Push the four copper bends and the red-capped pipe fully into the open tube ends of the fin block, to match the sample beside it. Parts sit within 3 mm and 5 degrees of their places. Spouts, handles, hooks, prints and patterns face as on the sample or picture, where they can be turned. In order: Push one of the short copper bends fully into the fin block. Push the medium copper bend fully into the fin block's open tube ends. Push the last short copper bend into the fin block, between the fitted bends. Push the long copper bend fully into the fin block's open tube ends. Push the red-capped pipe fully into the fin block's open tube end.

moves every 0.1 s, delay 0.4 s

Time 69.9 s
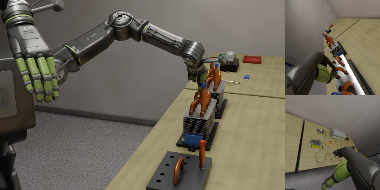C518 R444556437499600500558501419096t515488623i521606624m504606625r487607622l472604602e366527418 L557605581506598518469519407001t515464624i516441625m506455563r490457556l478459551e480540582

L498501500
L499500500
hold
hold
L498499500
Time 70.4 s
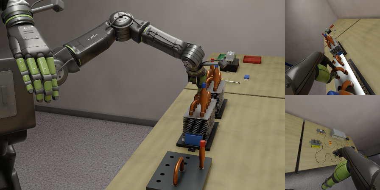C518 R444556437499600500558501419096t515488623i521606624m504606625r487607622l472604602e366527418 L557607581506598518469519407001t515464624i516441625m506455563r490457556l478459551e480540582

hold
Lt501496499i500505499
Lt499500500i500501500
L498498500t500502500i500498500
Lt500503500i500497500
hold
Lt500502500
Lt500502500m500500503r500501502l501502502
Lt500502500m500502507r500502506l500502505
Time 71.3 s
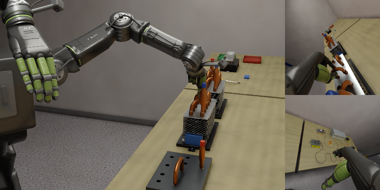C518 R444556437499600500558501419096t515488623i521606624m504606625r487607622l472604602e366527418 L557607581506598518469519407004t515466624i516439626m506455563r490457556l478459551e480541582

L499497500m500503506r500502504l501502505
L499495500m500501506r500503504l500501503
L498493500498500500500m500499504r500502504l500500502
L498491501493501502500m500499504l500500502
L499490503489501504500t500496500i500506500m500500503r500499504l500500503
L500490504488501504500
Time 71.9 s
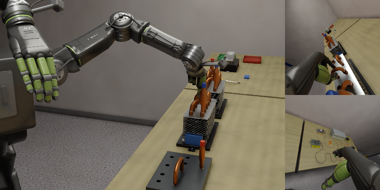C518 R444556437499600500558501419096t515488623i521606624m504606625r487607622l472604602e366527418 L557606581506598518469519407007t515469624i516437626m507457569r490459561l479461556e480540582

L500493503491501503500t500496500i500506500
Lt500496500i501507499
L499500500499500500500
L499501500t500496500i501505499
L498502500t500496500
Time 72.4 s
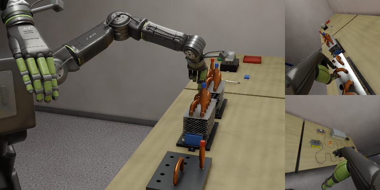C518 R444556437499600500558501419096t515488623i521606624m504606625r487607622l472604602e366527418 L557602581500600503468503405002t515466624i516442626m507457574r490460566l478461559e478541585

L498502500t500496500
L498503500t500496500i500501500
L499504501t500498499i500501500
L499505500t501494498i501506498m500500499r500500499l501500499
L498507500t500493497i501508497m500500497r500500497l501499498
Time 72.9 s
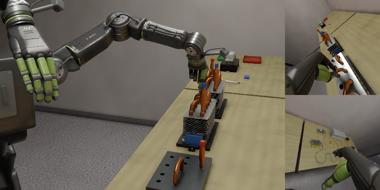C518 R444556437499600500558501419096t515488623i521606624m504606625r487607622l472604602e366527418 L557603581500600501467501406000t515461624i517448625m507457574r490460566l478461559e478541585

L498510500l501500497
L499514500m500500497r500500497
L499516500i501506498m500500497r500500497l500500498
L499515500m500500497l500499498
L498516500t501492498r500499498
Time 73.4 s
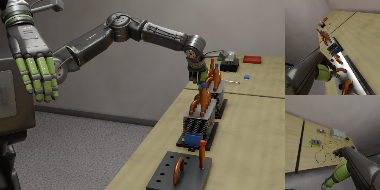C518 R444556437499600500558501419096t515488623i521606624m504606625r487607622l472604602e366527418 L558606581500600501467501405000t515460624i517449625m507457572r490460564l479461558e478542585

L499517500
L499518500
hold
hold
L499520499
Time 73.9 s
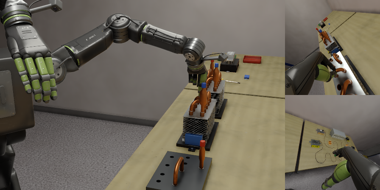C518 R444556437499600501558501419096t515488623i521606624m504606625r487607622l472604602e366527418 L558607581502600501468502405000t515461624i517450625m507457568r490459561l479460555e479543586

L499521500
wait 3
L499516499
L499510499
L499501500
L498490499500501502500m500499499
L497474497500505501500t500496499i500502499m500500501r499500501l500500501e493486499
L495460492500509500500t500504500i499494500m500500504r500500502l500501502
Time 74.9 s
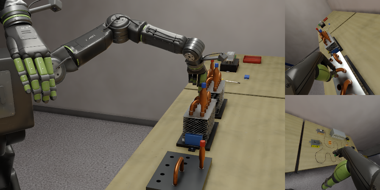C518 R444556437499600500558501419096t515488623i521606624m504606625r487607622l472604602e366527418 L558607581501600501467501405000t515461624i517449625m507457568r490459560l479460555e479543586

L490455482500513499500t500509500i498489500m500500506r500500504l500501504
L487457473500516499500t500509500i498489500l500501504
L486466465500518500500i499492500
L486477459500518501500r500500502
L485487456500518501500
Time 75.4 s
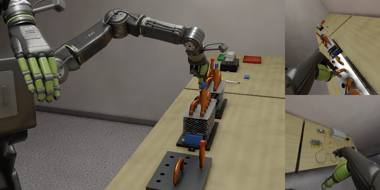C518 R444556437499600500558501419096t515488623i521606624m504606625r487607622l472604602e366527418 L556594578500600501456501410000t515463624i516444625m507456572r490459563l479461557e474536586

L485493456500518500500r500501501
L484498456499518500500
L484502457499518500500e500499499
L484505459499518500500
L485507460500518500500
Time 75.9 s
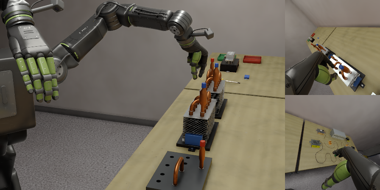C518 R445556437499600500558501419096t515488623i521606624m504606625r487607622l472604602e366527418 L549583556500600502429501430008t515469624i515437625m507456574r490459566l478461559e470531586

L486510460500518500500
L486513460499518500500
L486514461499518500500
L486516462500519500500
L486518462500519500500
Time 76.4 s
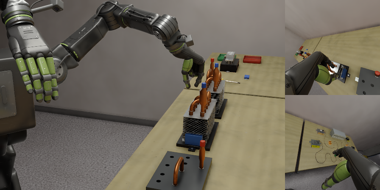C518 R444556437499600500558501419096t515488623i521606624m504606625r487607622l472604602e366527418 L541586534501600501409501458008t515469624i515437625m507456574r490460566l478461559e472532585

L486520462499518500500
L486524462499518500500
L487527463500518500500e516510487
L487531465500518500500
L488535467499517500500
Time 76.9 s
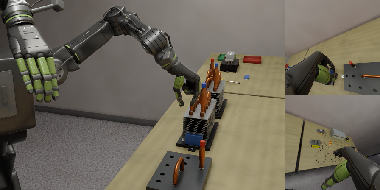C518 R444556437499600500558501419096t515488623i521606624m504606625r487607622l472604602e366527418 L533596513501600501400501491008t515469624i515437625m507456574r490460566l478461559e479537581

L490539473499516500500
L492539480499514500500
L495530489500510500500
L498520496500506500500
L499508499
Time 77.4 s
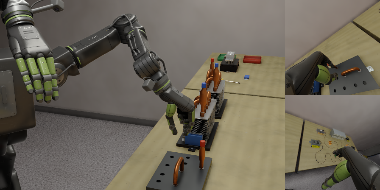C518 R444556437499600500558501419096t515488623i521606624m504606625r487607622l472604602e366527418 L527614495501600501403500523008t515469624i515437625m507456574r490460566l478461559e487543573

L499502500
hold
hold
L501505500499500499500
L502512500
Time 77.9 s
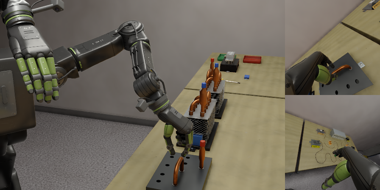C518 R444556437499600500558501419096t515488623i521606624m504606625r487607622l472604602e366527418 L526624492500600500406500533008t515469624i515437625m507456574r490460566l478461559e490547571

L501513500
L500510500
L499506500
L498503500
hold
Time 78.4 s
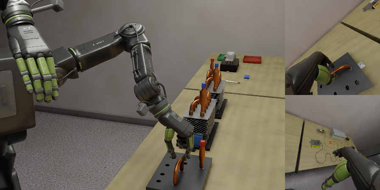C518 R444556437499600500558501419096t515488623i521606624m504606625r487607622l472604602e366527418 L527629491501600500406501533008t515469624i515437625m507456574r490460566l478461559e491549570

hold
Lt500496500i500503500
hold
Lt500496500i500503500
Lt500496500i500504500
Lt500496500
